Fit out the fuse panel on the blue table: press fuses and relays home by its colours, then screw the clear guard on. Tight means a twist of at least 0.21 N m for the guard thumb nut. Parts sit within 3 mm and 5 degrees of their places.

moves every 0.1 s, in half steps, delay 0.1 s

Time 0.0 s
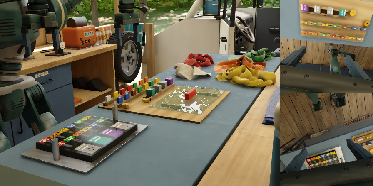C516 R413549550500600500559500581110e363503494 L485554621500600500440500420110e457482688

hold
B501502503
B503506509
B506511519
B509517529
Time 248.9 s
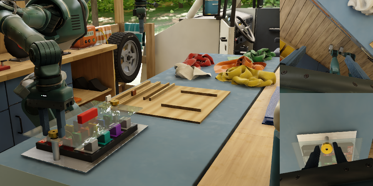C516 R439591460499600500403499524036e397516518 L501554730500600500495500400110e440484770

R500500500500386500500
R500500500500386500500
R500500500500386500500
R500500500500386500500
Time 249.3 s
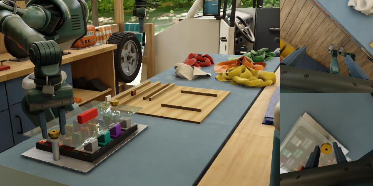C516 R439591460499600500416499446036e397516518 L501555730500600500495500400110e440484770

R500500500500384500500
R500500500500384500500e498506498
R500500500500386500500
R500500500500386500500
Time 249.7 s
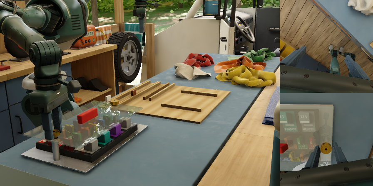C516 R439591460499600499483499401036e396516518 L502554730500600500495500400110e440484770

R498500500500386502500
R500500500500386500500
R500502500502386500500
R500500500502386500500
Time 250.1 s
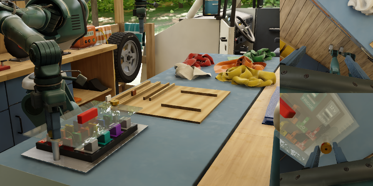C516 R439591460499600499561500420036e396516518 L502555730500600500495500400110e440484770

R500500500500386500500
R500500500500386500500e496506501
R500500500500386500500
R500500500500384500500
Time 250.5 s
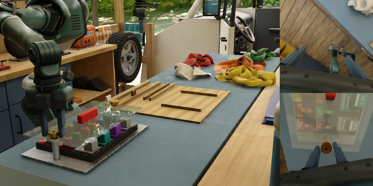C516 R439591460499600500599501490036e396517518 L501555730500600500495500400110e440484770

R498500500500410500500
R500500500500454500500
hold
hold
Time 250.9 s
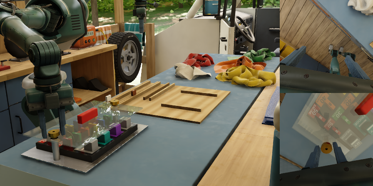C516 R439591460499600500592501540036e396517518 L501555730500600500495500400110e440484770

R500500500500500500493
hold
R500500500500500500493
hold
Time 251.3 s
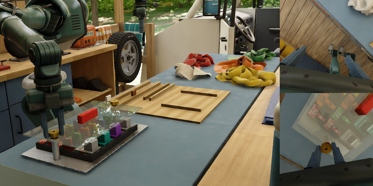C516 R439591460499600500591501541029e396517518 L501555730500600500495500400110e440484770

R500500500500500500493
R500500500500500500504
R500500500500526500500
R500500500500568500500
R500500500500602500500
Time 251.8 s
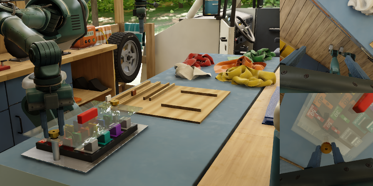C516 R439591460499600500596501528028e396517518 L501555730500600500495500400110e440484770

R500500500500614500500
R500500500500614500500e498502500
R500500500500614500500
R500500500500614500500
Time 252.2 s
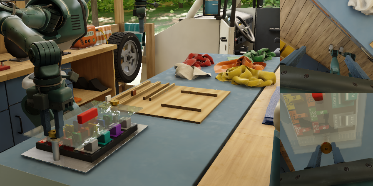C516 R439591460499600500587501451028e396517518 L502555730500600500495500400110e440484770

R502500500500614500500
R502500500500614500500
R502500500500616500500
R502500498500616500500
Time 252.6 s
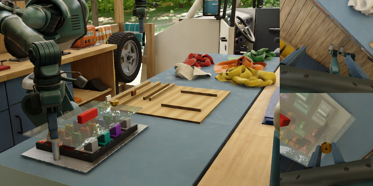C516 R439591460499600500524500403028e396516518 L501555730500600500495500400110e440484770

R502500498500614500500e500504500
R502500498500614500500
R502500498500614500500
R502500498500616500500
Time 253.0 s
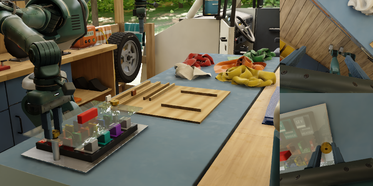C516 R439591460499600500445499417028e396516518 L501555730500600500495500400110e440484770

R502500498500616500500
R501500496498614500500
R501500496498614500500
R501500496498614500500e498504500
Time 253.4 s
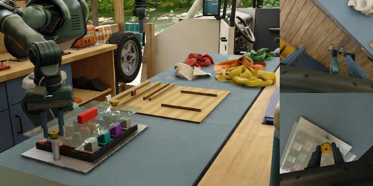C516 R439591460499600500401499484028e397516518 L501555730500600500495500400110e440484770

R501500496498616500500
R501500496498616500500
R499500496498614500500
R499500496500614502500
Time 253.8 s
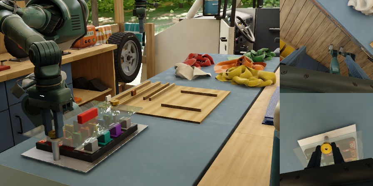C516 R439591460499600500421500562028e396516518 L501555730500600500495500400110e440484770

R499500496500614502500
R499500496498616500500
R500500498498616500500
R500500498498614500500e498504498
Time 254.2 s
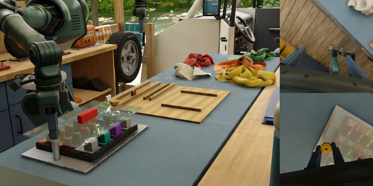C516 R439591460499600500492500600028e397515518 L502555730500600500495500400110e440484770

R500500498500614500500
R500500498500590500500
R500500498500546500500
hold
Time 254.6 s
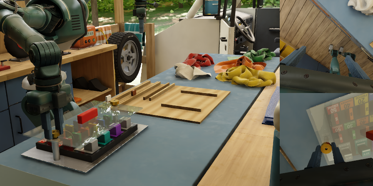C516 R439591460499600500558501582028e397515518 L501555730500600500495500400110e440484770

R500500498500502500500
hold
hold
R500500498500498500510
R500500498500498500508
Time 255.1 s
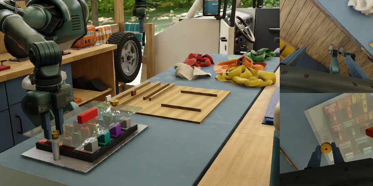C516 R439591460499600500560501580028e397515518 L501555730500600500495500400110e440484770

R500500500
hold
R500500502500476500500
R500500500500432500500
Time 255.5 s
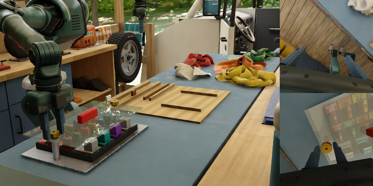C516 R439591460499600500559501581036e397515518 L502555730500600500495500400110e440484770

R500500500500398500500
R500500500500388500500
R500500500500386500500
R498500500500386500500
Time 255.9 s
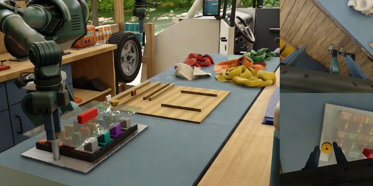C516 R439591460499600500502500600036e397515518 L502555730500600500495500400110e440484770

R500500500500386500500
R500500500500386500500
R500500500500384500500
R500500500500384500500e496504501
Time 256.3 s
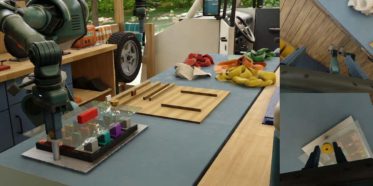C516 R439591460499600500428499570036e397515518 L501555730500600500495500400110e440484770

R500500500500386500500
R500500500500386500500
R500502500500386500500
R500500500500386500500
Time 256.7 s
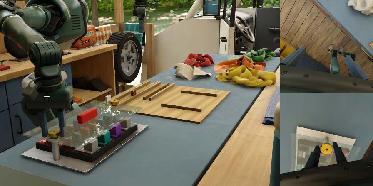C516 R439591460499600500400499494036e397516518 L502555730500600500495500400110e440484770

R500500500500386500500
R500500500500386500500
R500500500500386500500e496508499
R500500500502386500500
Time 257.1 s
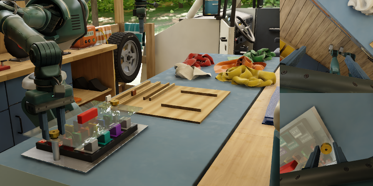C516 R439592460498600500436499423036e397516518 L501555730500600500495500400110e440484770

R500500500502386500500
R500500500500386500500
R500500500500386500500
R500500500500386500500
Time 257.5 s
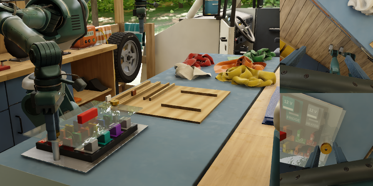C516 R439591460499600500513500401036e396517518 L502555730500600500495500400110e440484770

R500500500500386500500
R500500500500386500500
R500500500502386500500
R500500500502384500500
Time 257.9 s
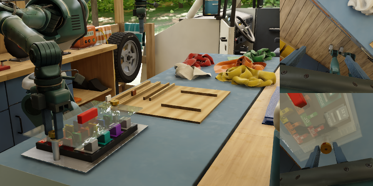C516 R439591460499600499581501442036e396517518 L502555730500600500495500400110e440484770

R500500500500384500500
R500500500500386500500e496510499
R500500500500410500500
R500500500500454500500
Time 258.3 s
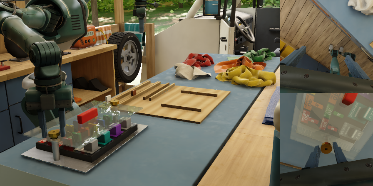C516 R439591460499600499598501520036e396517518 L502555730500600500495500400110e440484770

hold
hold
R500500500500500500493
hold
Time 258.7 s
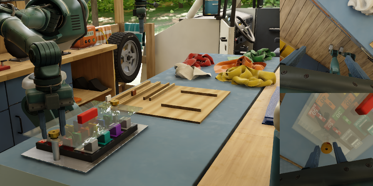C516 R439591460499600499592501540036e396518518 L501555730500600500495500400110e440484770

R500500500500500500493
R500500500500500500493
hold
R500500500500502500493
R500500500500526500504
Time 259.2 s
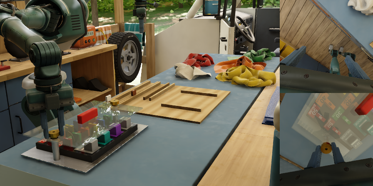C516 R439591460499600499592501540029e396518518 L502555730500600500495500400110e440484770

R500500500500568500500
R500500500500600500500
R500500500500612500500
R500500500500614500500
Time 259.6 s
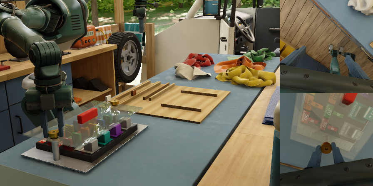C516 R439591460499600499600501499028e396518518 L502555730500600500495500400110e440484770

R500500500500614500500
R500500500500616500500
R500500500500616500500
R502500498500614500500
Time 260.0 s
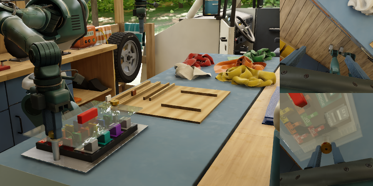C516 R439591460499600500568501426028e396517518 L501555730500600500495500400110e440484770

R502500498500614500500
R502500498500614500500e500504500
R502500498500614500500
R502500498498614500500
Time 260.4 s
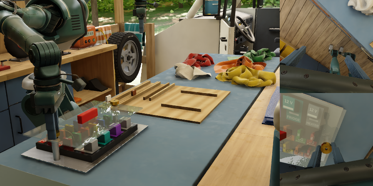C516 R439592460499600500492500400028e396516518 L501555730500600500495500400110e440484770

R502500498498616500500
R502500498498616500500
R502500498498614500500
R501500496498614500500
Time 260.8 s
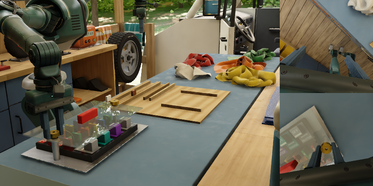C516 R439592460499600500421499438028e396516518 L501555730500600500495500400110e440484770

R501500496498614500500e500506498
R501500496498614500500
R501500496500616500500
R499500496500616502500
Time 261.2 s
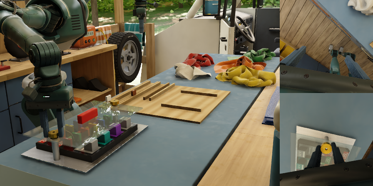C516 R439592460499600500401499515028e396516518 L501554730500600500495500400110e440484770

R499500496498614502500
R499500496498614502500
R499500496498614500500
R500500498498614500500
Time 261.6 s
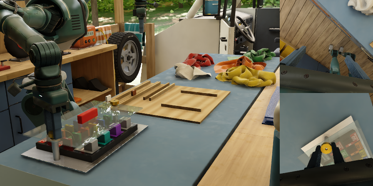C516 R439592460499600500444499583028e397516518 L501555730500600500495500400110e440484770

R500500498500616500500
R500500498500616500500e500502500
R500500498500614500500
R500500498500588500500
